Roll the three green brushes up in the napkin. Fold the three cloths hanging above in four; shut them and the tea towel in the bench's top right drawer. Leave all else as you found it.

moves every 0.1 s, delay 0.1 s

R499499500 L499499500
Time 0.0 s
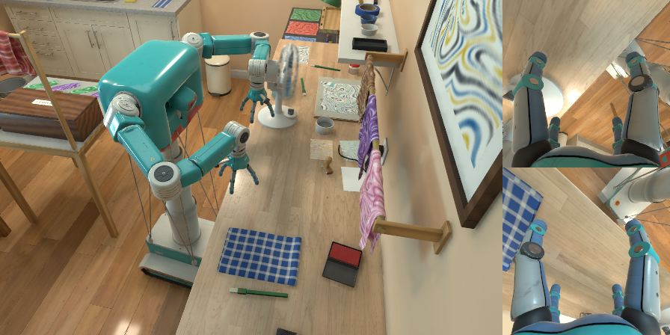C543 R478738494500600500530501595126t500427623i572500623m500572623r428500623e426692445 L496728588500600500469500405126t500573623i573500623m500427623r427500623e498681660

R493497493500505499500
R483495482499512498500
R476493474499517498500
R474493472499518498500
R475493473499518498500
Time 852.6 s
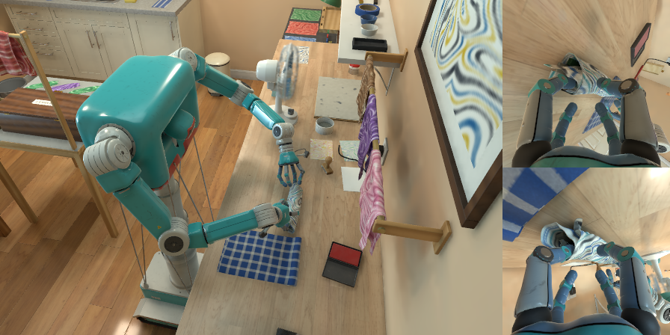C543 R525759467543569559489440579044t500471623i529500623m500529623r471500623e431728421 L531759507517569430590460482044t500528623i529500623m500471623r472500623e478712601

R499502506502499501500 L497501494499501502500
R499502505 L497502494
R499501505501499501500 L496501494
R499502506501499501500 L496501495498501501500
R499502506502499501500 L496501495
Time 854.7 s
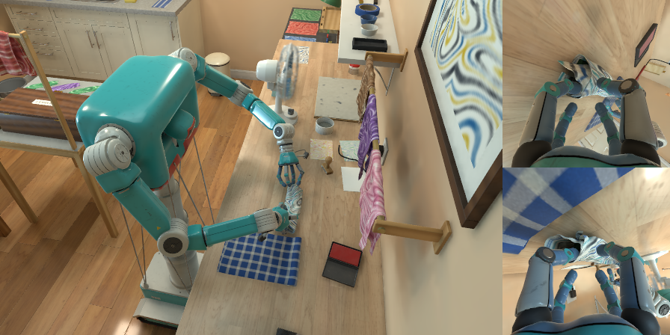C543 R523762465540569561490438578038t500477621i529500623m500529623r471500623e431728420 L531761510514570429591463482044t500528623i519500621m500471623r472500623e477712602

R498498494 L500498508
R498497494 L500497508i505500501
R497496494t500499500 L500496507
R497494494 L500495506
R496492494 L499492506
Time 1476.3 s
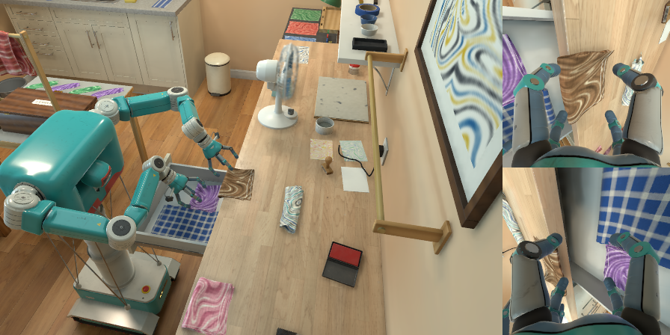C543 R434772501568573495459544580088t500449623i551500623m500550623r450500623e382743435 L462758533561576480570458557095t500555623i554500624m500447624r447500624e405724609

R518497509t500498500i503500500m500503500r497500500 L488514511499501497500t500499500i500500499m500501499r501500499
R520498509500500499500 L493518507500501498500i506500499m500493499r493500499
R520497509t500498500i502500500m500502500r498500500 L493519508500500498500t500505500i509500500m500490500r490500500
R519496510 L492518508499500498500t500503500i505500500m500494500r494500500
R517497509500500499500 L493516506499500498500i502500500m500497500
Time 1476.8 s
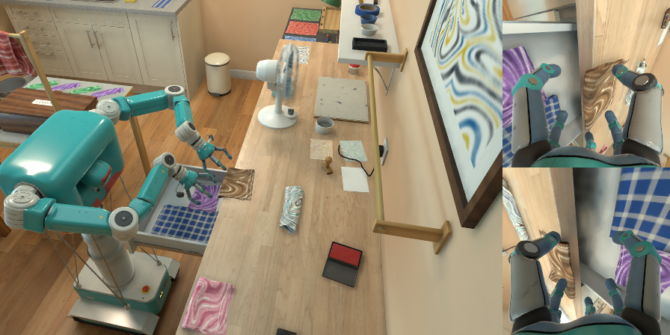C543 R445771506570571494460545580094t500446623i554500623m500554624r446500623e383740441 L456767540566572478568455558093t500554623i553500623m500448623r447500623e399729620

R511498505 L496510504e496503504
hold
R500498500
hold
hold
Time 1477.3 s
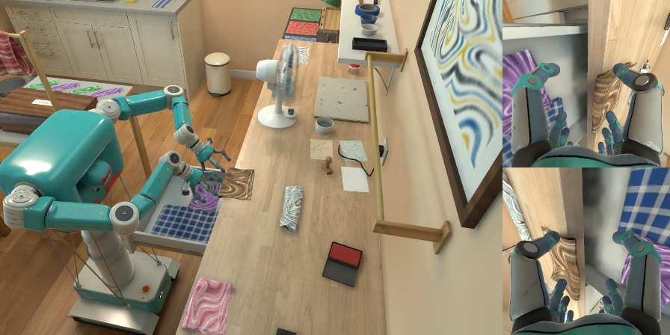C543 R449770508570571494461545580095t500446623i554500623m500554624r446500623e383738446 L455771541567571477568455558096t500555623i554500623m500446623r446500623e397730622

R505499498t500502500 L505500498t500498500m500501500
R510500496t500503500i497500500m500497500r503500500 L511500496t500494500i494500500m500506500r506500500
R513501495t500505500i495500500m500495500r505500500 L513501496t500497500i498500500m500503500r502500500
R513501496t500502500i498500500m500498500r502500500 L513501496t500497500i496500500m500505500r504500500
R513500496t500501500i497500500m500497500r503500500 L513501496t500492500i489500500m500511500r511500500
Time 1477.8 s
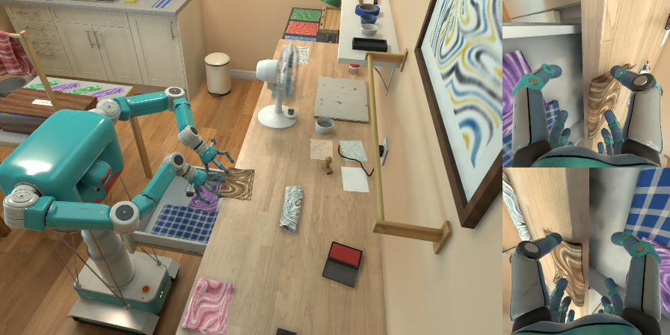C543 R454771507570571494461545580088t500449623i551500623m500551624r449500623e383738446 L460772539567571477568455558088t500551623i551500623m500449623r449500623e398731620

R512500496t500505500i490500500m500491500r510500500 L513501496t500498500i497500500m500502500r503500500
R511500497t500498500i499500500m500499500r501500500 L511500497i497500500m500504500r503500500
R509500498t500504500i493500500m500493500r507500500 L509499498t500496499i491500499m500509499r509500499
R507499498t500501500i501500500m500501500r499500500 L507499498500500499500t500502500i499500500m500501500r501500500
R507499498i494500499m500495499r506500499 L507499498t500496499i494500499m500505499r506500499
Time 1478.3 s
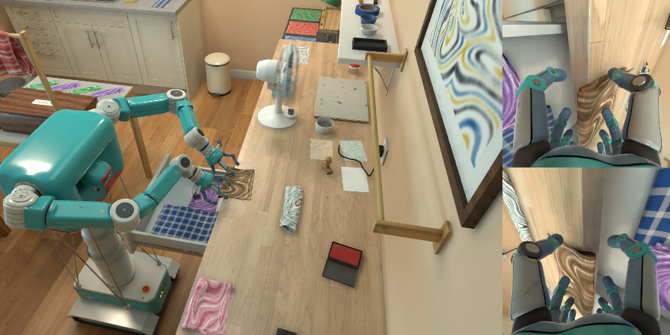C543 R460772505570571495461545580080t500452624i545500623m500545624r455500623e383737448 L466773538567571477568455558073t500546623i542500623m500459623r458500623e400732616

R508500498t500507499i488500498m500488498r512500498 L508499498t500501500i504500500m500495500r496500500
R508500499t500502500i501500500m500501500r499500500 L508499498t500499500r496500500
R504499499 L505499499
R501498500
hold
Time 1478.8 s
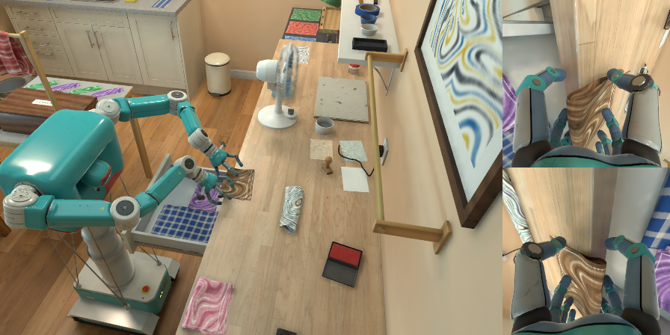C543 R464772504570571495461545580075t500455623i543500623m500544623r457500623e383736449 L470773537567571478567454558077t500546623i545500623m500455623r455500623e402732614

Rt500501500i499500500m500499500r501500500 Li499500500m500501500r501500500
Rt500505499i492500499m500492499r508500499 Lt500495500i493500500m500507500r507500500
R498498500t500502500i498500500m500498500r502500500 L498498500t500498500i498500500m500502500r502500500
Lt500494499i492500499m500508499r508500499
Rt500499500 Lt500501500i502500500m500499500r499500500
L499499501t500501500r498500500
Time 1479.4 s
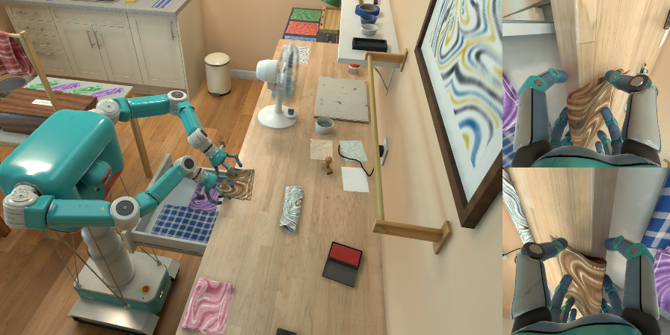C543 R464772504570571495461545580072t500457623i542500623m500542623r458500623e383736449 L470773537567571477567454558067t500541623i539500623m500460623r460500623e402732614

Rt500502500i496500500m500496500r504500500 Lt500500501i501500500m500499500r499500500
Rt500507499i489500498m500489498r511500498 Lt500498500i499500500m500501500
R498499501t500503500i496500500m500496500r504500500 L498498500r501500500
Rt500500501i502500500m500502500r498500500
Rt500500501i502500501m500502501r498500501 Lt500498500i497500500m500503500r503500500
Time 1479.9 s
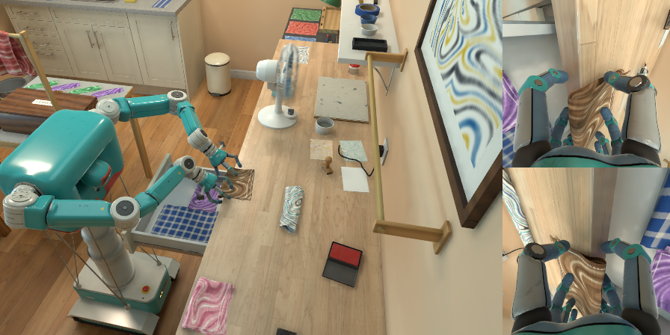C543 R464772504570571495461545580062t500461623i536500623m500537623r464500623e383736449 L470773537567571477567454558068t500541623i541500623m500459623r459500623e402732614

R499498500t500501500 Lt500493499i490500499m500509499r510500499
Rm500499500 L498499500t500498500i497500500m500503500r503500500
Lt500492499i490500498m500510498r510500498
Lt500502501i503500501m500497501r497500501
Rt500503500i497500500m500497500r503500500 Lt500501501i501500501m500499501r499500501
R498498500t500504499i494500499m500494499r506500499 Lt500501501
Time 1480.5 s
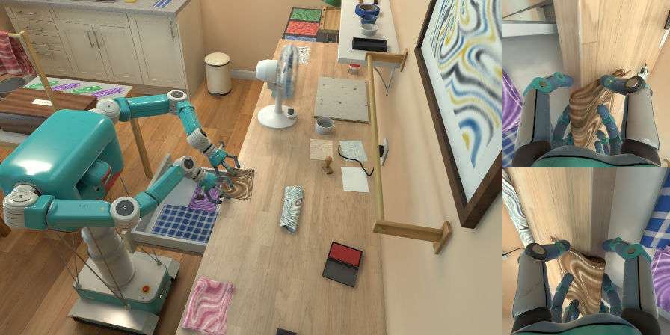C543 R464772504570571495461545580063t500462623i538500623m500538623r462500623e383736449 L469773537567571477567454558056t500535623i534500623m500466623r466500623e401733614

Rt500502500i498500500m500498500r502500500 Lt500499500
Rt500505499i492500498m500492498r508500498
Rt500500501i501500500m500501500r499500500
Rt500501500i498500500m500498500r502500500 Lt500497499i497500499m500503499r503500499
R498499500t500505499i493500499m500493499r507500499 L498498500t500493499i490500498m500510498r510500498
Rt500503500i497500500m500497500r503500500 Lt500498499i496500499m500503499r503500499
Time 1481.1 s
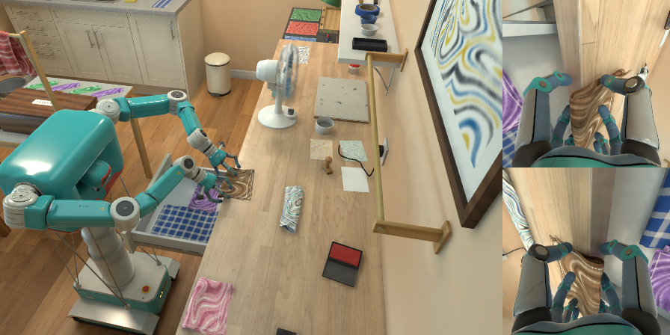C543 R463772504570571495461545580053t500466623i532500623m500532623r468500623e383736449 L469773537567571477567454558054t500534623i534500623m500466623r466500623e401733614

Rt500500501i502500501m500502501r498500501 Lt500493499i490500498m500509498r510500498
Rt500498501m500504501 L499499501t500502501i503500501m500497501r497500501
Rt500502500i498500500m500498500r502500500 Lt500499500i498500500m500501500r502500500
R499498501t500506498i491500498m500491498r509500498 Lt500494498i491500498m500509498r509500498
R498498501t500503499i497500499m500498499r503500499 L498498500t500488496i483500494m500517495r517500494
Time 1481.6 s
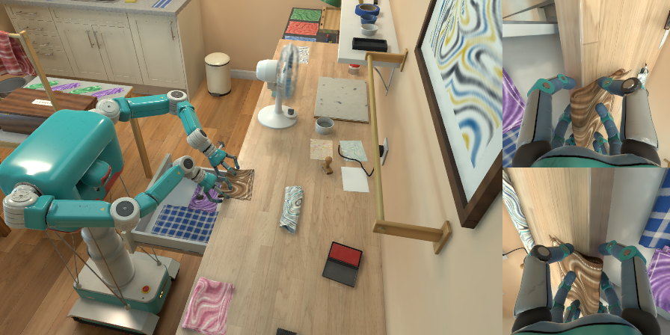C543 R463772504570571495461545580047t500469623i530500623m500530623r470500623e383736449 L469773537567571477567454558045t500530623i528500622m500471622r472500622e401733614

Rt500506498i492500498m500493498r508500498 Lt500488496i483500494m500517494r517500494
Rt500500501i499500500m500500501r501500500 L499498500t500491498i486500495m500512496r512500496
Rt500505499i492500498m500492498r508500498 Lt500497500i494500499m500503500r503500500
Rt500500501i500500501m500500501r500500501 L500498500t500501502i499500501m500498503r498500503
Rt500501501i502500502r498500502 Li500500502m500497503r497500503
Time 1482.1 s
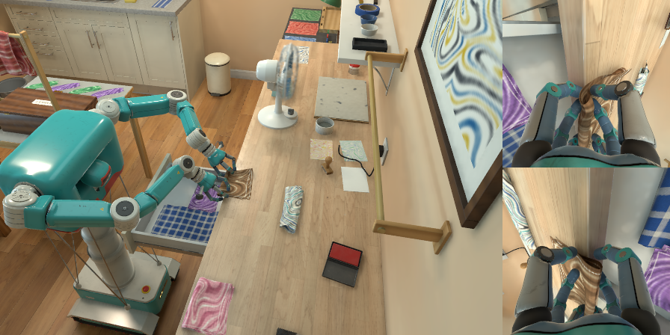C543 R463772505570571495461545580034t500475622i522500621m500523621r478500621e383736449 L468773537567571478568454558016t500517619i514500618m500487618r488500618e401733615

R499499500t500501500i499500500m500498500r501500500 Lt500502502i503500502m500496503r495500503
Rt500508497i489500496m500489496r511500496 L500499500t500504502i507500503m500493503r492500503
R499499500t500511496i484500494m500485494r516500494 Lt500506502i510500504m500491503r490500503
Rt500507498i490500497m500490497r510500497 Li510500503m500492502
Rt500501500i497500499m500498500r502500500 Li507500502
Rt500498501i500500501m500502502r499500501 Li503500500
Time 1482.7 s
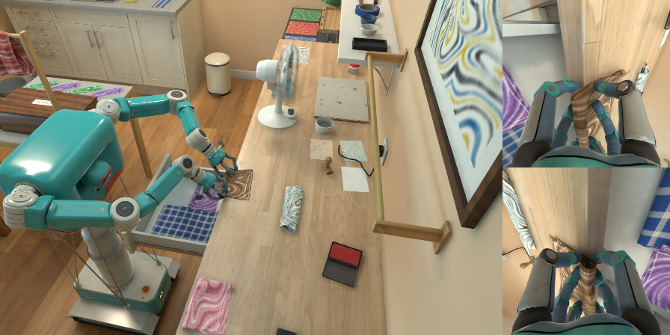C543 R462772505570571495461545580015t500484620i513500619m500512618r488500619e383736449 L468773537567571478567454558032t500523623i522500623m500478623r477500623e401733615

Rt500498501i502500501m500503502r498500501 Lt500498499i496500499m500504499r504500499
Rt500497502i505500502m500505502r495500502 Lt500493498i489500497m500511497r510500497
R499499500t500496503i509500504m500507503r492500503 L498499500t500499500i499500500m500502500r502500500
Ri509500504r493500503 Lt500495498i494500497m500507497r507500497
Lt500491496i488500494m500513494r513500494
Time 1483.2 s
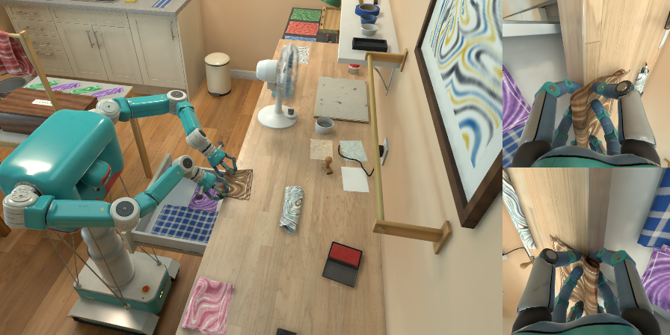C543 R462772505570571494461545580023t500480622i517500621m500517621r483500621e383736449 L468773537567571477567454558025t500520622i519500621m500482622r482500622e401733615

Ri501500501 Lt500489496i485500494m500515493r515500493
R498498500t500503499i495500499m500497499r503500499 L499498501t500492497i488500495m500512494r512500494
Rt500509497i487500495m500489496r511500496 Lt500494498
Rt500513494i482500491m500483492r518500492 L499500500i494500497m500507497r509500496
L499500500t500496499i496500499m500505499r507500498
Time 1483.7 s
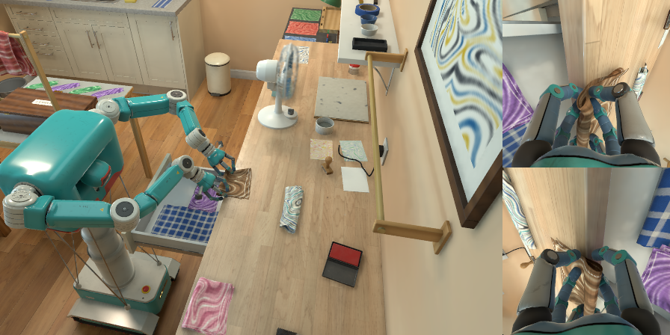C543 R462772505570571494461545580022t500482622i517500622m500517622r482500622e383736448 L468773537567570477567454558009t500513619i510500618m500490618r488500619e401732615

Rt500507496i490500495m500490495r511500494 Lt500494498i493500497m500508497r510500496
R499500500t500505498i493500497m500493497r509500495 Lt500493497i492500496m500509495r511500495
Rt500504499i494500498m500494498r509500496 Li492500496m500509495
R499500500i495500498m500495498r508500497 L499501500t500495498i494500498m500507497r509500497
Rt500503499i496500499m500496499r507500498 Lt500496499i496500499m500505498r507500498
R499500500t500502500i499500500m500499500r504500499 Lt500497499i498500499m500503498r505500498
Rt500500501i500500501m500501501r502500500 Lt500498500i499500500m500502500r503500499
Ri502500501m500502501r501500500 Lt500499500i501500501m500500501r501500500
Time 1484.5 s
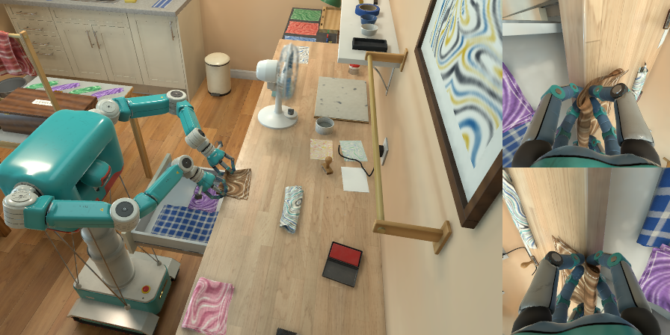C543 R462772505571571495461545580009t500487621i510500620m500510620r487500621e383736448 L468773537568570477567454558011t500514621i510500620m500490620r488500620e401733615

Rt500500501i502500501m500502501 Lt500500501i503500502m500499501r500500501
Rt500499500i502500501m500502501r500500501 Lm500498501r500500501
Rt500499500i502500501r499500501 Li502500501r500500501
Rm500501501 Lr500500501
Rt500499501m500501501
Ri501500501r499500501 Lt500501500i501500500m500500501r499500500
R499498500t500502500i497500499m500496499r503500499 L499498500t500497499i497500499m500504499r504500499
R498496500t500507497i490500495m500490495r510500495 L498496501t500493497i490500495m500511495r510500495
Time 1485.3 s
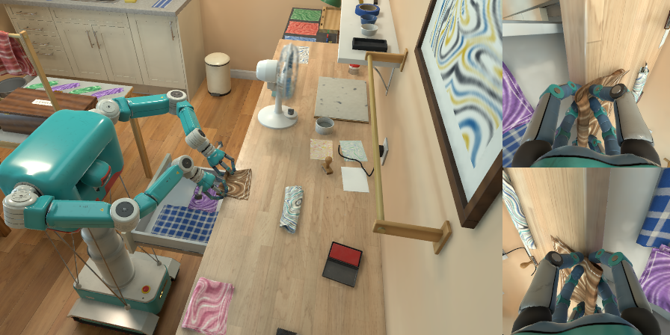C543 R462772505570571494461545580015t500486623i514500622m500514623r486500622e383737448 L467773537567570477567454558015t500515622i514500622m500486623r487500622e401733615

R497494501t500512494i484500491m500483491r517500491 L497494501t500492496i488500494m500512493r512500494
R496493501t500511494i485500492m500484491r517500491 L497493501t500496498i495500498m500506497r507500497
R497494500 L497494501t500495498i495500498m500506497r508500496
Rt500510494 Lt500496498i497500499m500504498r505500497
Lt500496499
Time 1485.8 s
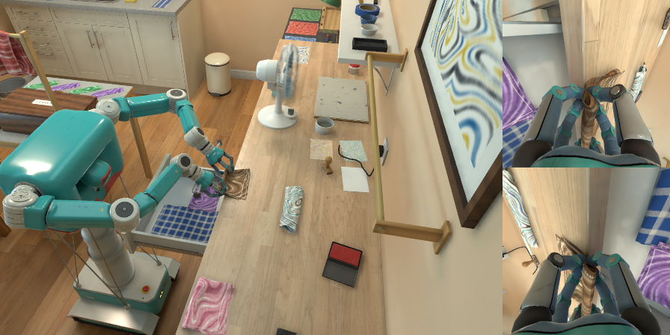C543 R461770505570571495461545580005t500489621i508500620m500508620r489500621e384736448 L466771538567571478567454558008t500512622i509500620m500491621r490500621e401731616

Lr505500498
hold
Lt500496498m500505498r506500498
Li496500499
hold
Lr506500497
Lt500496498i496500498m500506497
R499496500500500501500 L499495500500500501500
R498489500500500503500 L499489500501500503500
R498484501501500504500i488500493 L498484500501500504500
R497483501501500504500 L497483501501500504500
R497483501501500504500 L497483501501500505500
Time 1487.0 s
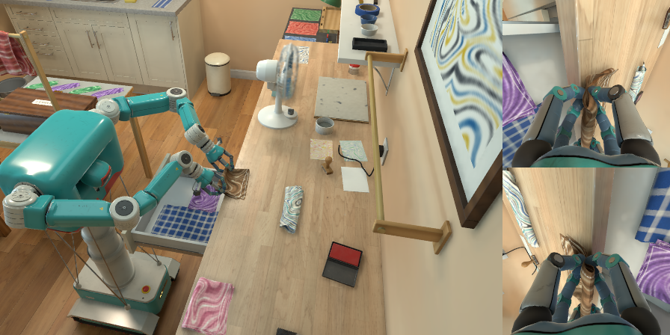C543 R460766505568573495459543580005t500490621i508500620m500508620r489500621e384733448 L466767537565573478569456558008t500511622i509500621m500490621r490500622e401729615

R497483500501500504500 L497483501501500505500
R496484500501500505500 L496484501501500504500
R496485500501500505500 L496484501501500504500
R496485501501500505500 L496484501501500505500
R496485501501500504500 L496484500501500505500
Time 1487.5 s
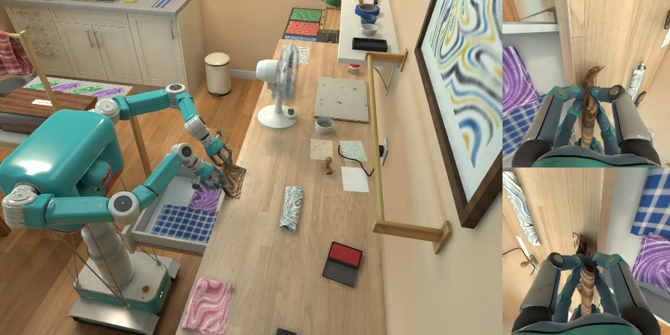C543 R459759505561579496456538581005t500490621i508500620m500508620r489500621e385728449 L465760538558579479573461557008t500511622i509500621m500490621r490500622e403723614

R495485500501500504500 L495485500501500504500
R494485499500500504500 L494486500500500503500
R494485499500500503500 L493486500501500503500
R493486500501500502500 L493486499501500503500
R493487499501500503500 L492486498501500503500
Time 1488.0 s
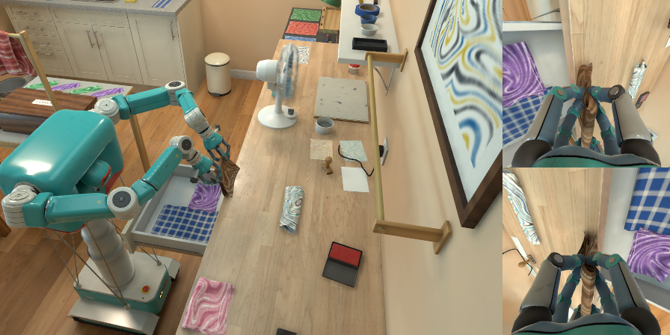C543 R456751505556583497453534581005t500490621i508500620m500508620r489500621e385724450 L462753538552583481575466556008t500511622i509500621m500490621r490500622e403719613

R493486498500500503500 L492486498500500503500
R493486498500500503500 L493486498500500503500
R493488497501500503500 L493488498501500503500
R492491495 L492491495501500502500
R492494493500500501500 L492494493
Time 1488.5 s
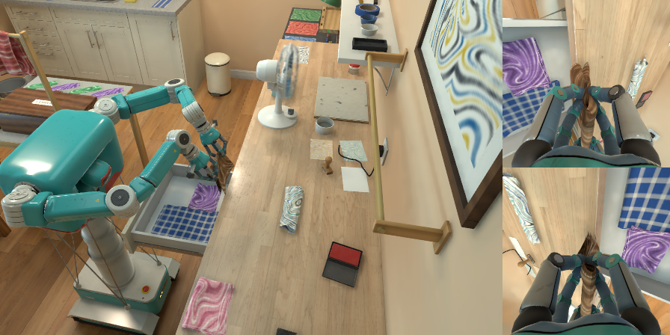C543 R453745504551586499451530582005t500490621i508500620m500508620r489500621e386720449 L459746537548586482577469556008t500511622i509500621m500490621r490500622e404715612

R492497491500500501500 L492497491500500501500
R492499489500500501500 L492500489
R492501487500500501500 L491501487500500501500
R492501487500500501500 L491501487500500501500
R491501487500500502500 L491500488500500501500
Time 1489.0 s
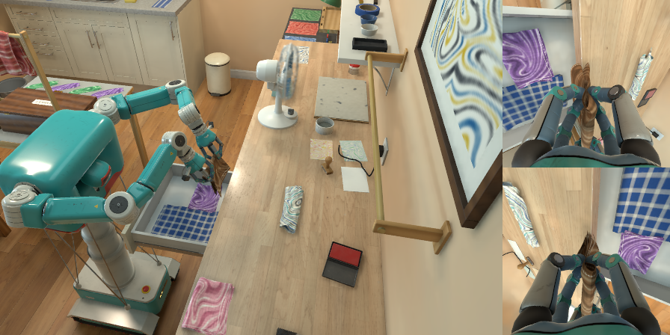C543 R449745499549587499450529582005t500490621i508500620m500508620r489500621e386722442 L455746532546587482578471556008t500511622i509500621m500490621r490500622e406714608

R491501488 L492500488
R492501488 L492501488500500501500
R493502487501500501500 L492503487
R493504488 L493504488500500501500
R494506488 L494506488
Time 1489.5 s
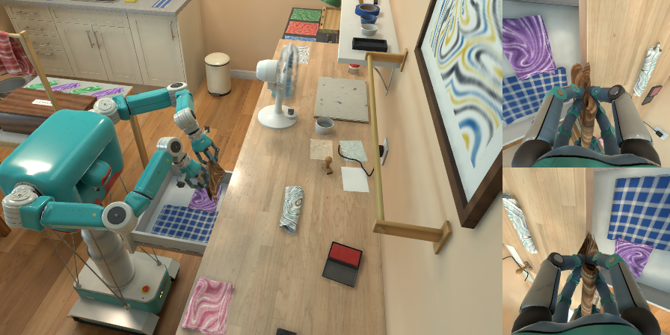C543 R445746492547588499450528582005t500490621i508500620m500508620r489500621e386725435 L451747525544588482578472556008t500511622i509500621m500490621r490500622e408715603

R495508488 L495508488
R496509488 L495510488
R496510488 L496510488
R496510488500500501500 L496510488501500501500
R496510488 L497510488
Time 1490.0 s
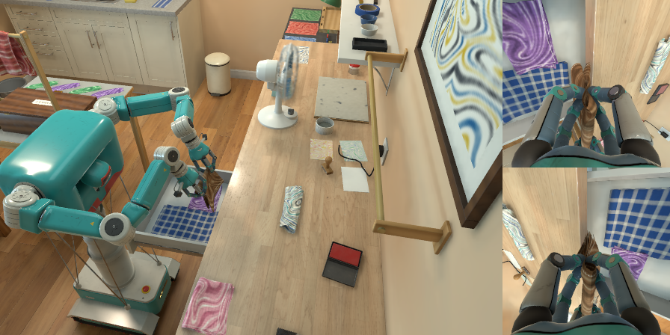C543 R443751486547588500450527582005t500490621i508500620m500508620r489500621e384730427 L448752518544588482578473556008t500511622i509500621m500490621r490500622e410718598

R496510488 L497510488
R496511488 L496511488
R496511488 L496511488
R497511488 L496511488
R498510489500500501500 L497511489
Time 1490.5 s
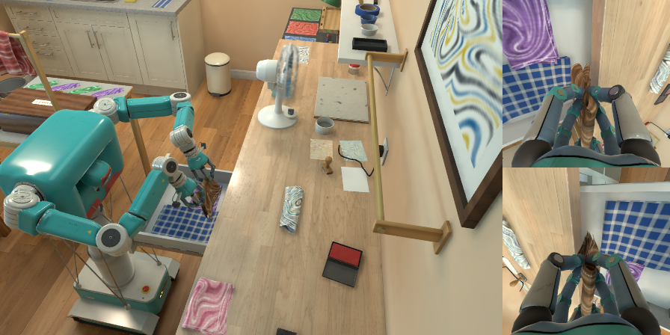C543 R441758479546589500449527582005t500490621i508500620m500508620r489500621e382735421 L447759512543589483578473556008t500511622i509500621m500490621r490500622e412721592

R499511490 L499511491500500501500
R501511492 L501511492
R502511493 L503511493
R503511495 L504511495
R504511495 L504511496
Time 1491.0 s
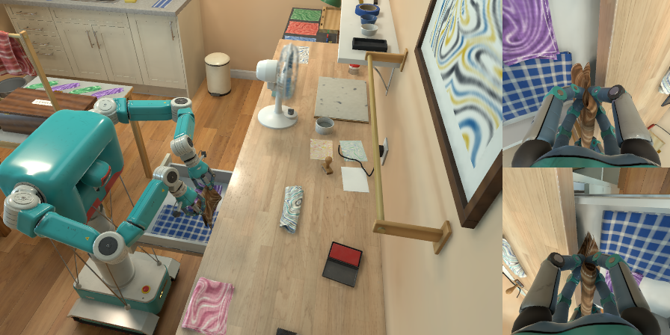C543 R441764474545589500449526582005t500490621i508500620m500508620r489500621e380739417 L447766507542589483579474556008t500511622i509500621m500490621r490500622e412725587

R505512495 L504511496
R505512495 L505511495
R505511495 L505512495
R503509496 L503509496
R501504498 L501504498
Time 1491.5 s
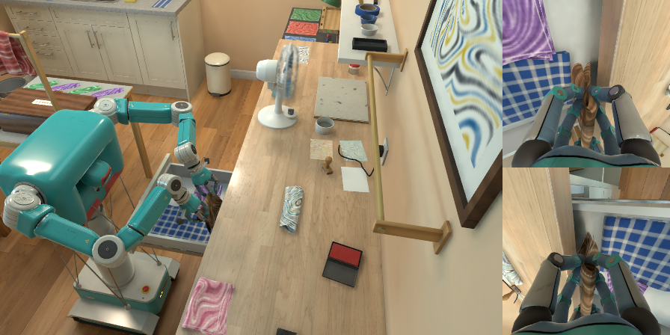C543 R444771471545589500449526582005t500490621i508500620m500508620r489500621e379742416 L450772504542589483579474556008t500511622i509500621m500490621r490500622e412728584

hold
hold
hold
hold
hold
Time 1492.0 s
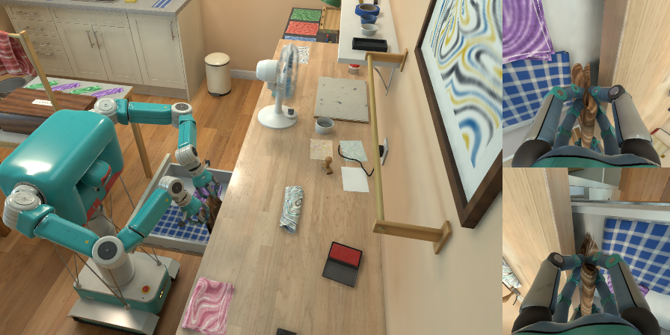C543 R445773471545589500449526582005t500490621i508500620m500508620r489500621e378743415 L450774503542589483579474556008t500511622i509500621m500490621r490500622e412729583

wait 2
R497502500 L498501501
R496505501 L496505501
R495507501 L495507501
R495506501 L495507501
R495507501 L495507501
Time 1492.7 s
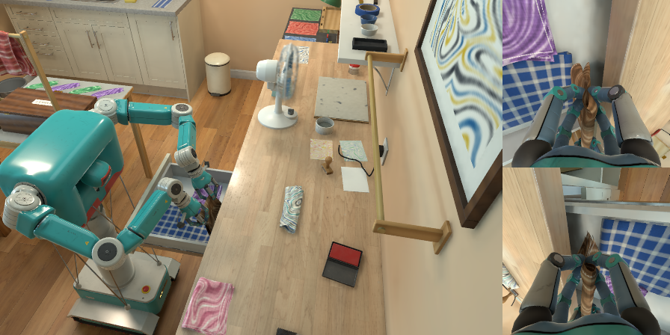C543 R443775471545589500449526582005t500490621i508500620m500508620r489500621e378744415 L449777504542589483579474556008t500511622i509500621m500490621r490500622e412730584

R495508501 L495507501e500501501
R495508501 L495508501
R496508501 L496508501
R496508501 L495508501
R494508501 L494508501
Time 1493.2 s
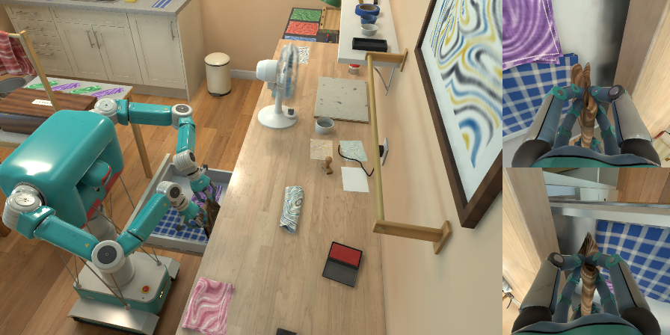C543 R441780471545589500449526582005t500490621i508500620m500508620r489500621e377747414 L447781504542589483579474556008t500511622i509500621m500490621r490500622e412732585

R493507501 L493508501
R492507502 L492507502
R490507502 L491507502
R489506502500500501500 L490506502500500501500
R490505502 L489506502
